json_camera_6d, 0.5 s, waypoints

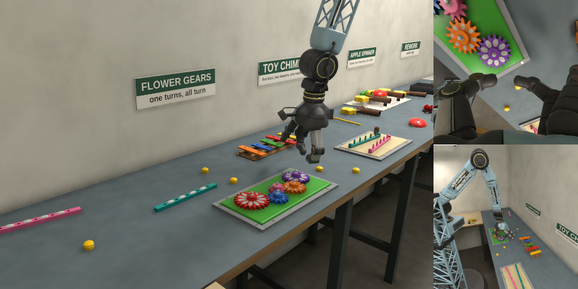R 271 37 1104, -2 92 39, -16 -38 91, 31, tips 0 -28 158, 30 124 157, 0 26 160, -30 124 157. Base. Camera 478, 0 -94 -33
{"arm": {"position": [0.271, 0.037, 1.104], "rotation": [-0.987, 0.042, -0.157, -0.161, -0.384, 0.909], "gripper": 0.031, "thumb": [0.000, -0.028, 0.158], "index": [0.030, 0.124, 0.157], "middle": [0.000, 0.026, 0.160], "ring": [-0.030, 0.124, 0.157]}, "base": [0.000, 0.000, 0.000]}

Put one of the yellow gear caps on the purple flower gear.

{"arm": {"position": [0.306, 0.027, 1.134], "rotation": [-0.899, -0.167, 0.405, 0.438, -0.348, 0.829], "gripper": 0.031, "thumb": [0.000, -0.028, 0.158], "index": [0.030, 0.124, 0.157], "middle": [0.000, 0.026, 0.160], "ring": [-0.030, 0.124, 0.157]}, "base": [0.000, 0.000, 0.000]}
